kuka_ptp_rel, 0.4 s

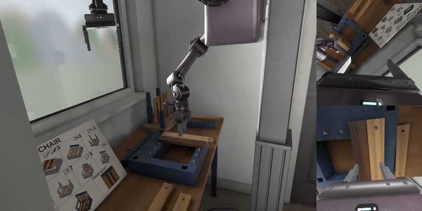R joints 53 16 -111 86 -55 -33 -33, 298 -24 126, 0 0 -100, 16 -99 0, 63. L joints 138 36 -135 98 -73 35 99, 504 241 574, 0 0 -100, 68 73 -1, 110. Torso joints 946. Base. Camera -117 788 546, 54 -79 -29, -83 -55 -7

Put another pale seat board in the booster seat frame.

R: PTP_REL {A1 3.80, A2 13.61, A3 -4.84, A4 6.93, A5 7.32, A6 2.56, A7 -9.10}
L: PTP_REL {A1 0.01, A2 0.19, A3 -0.11, A4 0.04, A5 0.05, A6 -0.07, A7 -0.13}
